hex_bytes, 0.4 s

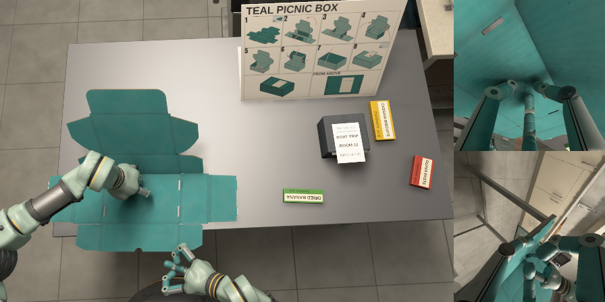R -163 1000 -58, -82 50 27, -47 -87 18, 10, tips 0 0 146, 17 10 108, -17 9 108. L -256 997 153, 17 99 0, -1 0 100, 16, tips 0 16 146, 13 -8 147, -14 -8 146. Base. Camera 1016, 0 97 25, 100 0 0

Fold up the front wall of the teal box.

6C28129767C17B281CEE780080080080080080080080080080C80684D800800800E3580080080080C7FF802800800800800800800
